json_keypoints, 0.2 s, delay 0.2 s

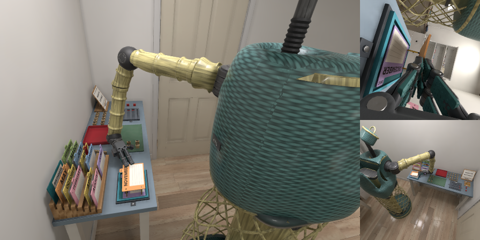R 492 -338 883, -39 91 -12, 0 13 99, 2. Base. Camera 441 429 1596, -23 -84 -50, -97 21 8
{"arm": {"points": [538.1, -448.0, 897.9, 491.5, -339.9, 872.0, 491.6, -336.9, 894.3]}, "base": [0.0, 0.0, 0.000]}

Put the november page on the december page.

{"arm": {"points": [538.1, -448.1, 892.2, 491.8, -339.9, 866.8, 491.7, -337.1, 886.6]}}
